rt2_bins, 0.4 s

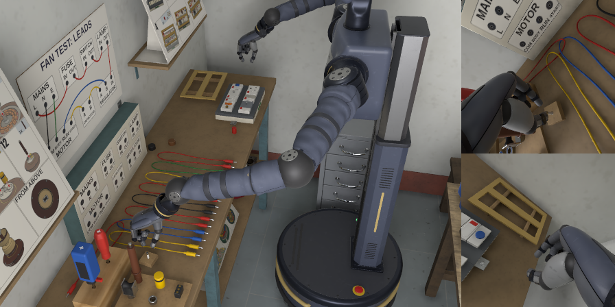R 464 -447 912, 1 0 -100, 100 -7 1, 12, tips 15 28 125, 15 66 125, 6 44 74, -10 40 66, -21 39 60. L 584 580 864, 1 25 -97, -100 7 1, 5, tips 15 -33 124, 16 -61 125, 6 -44 75, -10 -40 66, -21 -39 60. Base. Camera 137 1464 1947, 17 -76 -63, -98 -19 -3

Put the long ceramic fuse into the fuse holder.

0 128 128 128 128 128 128 223 128 128 128 128 128 128 128 128 128 128 128 128 128 128 128 131 137 114 129 127 128 241 128 128 128 128 128 128 128 128 128 128 128 128 128 128 128 128 128 128
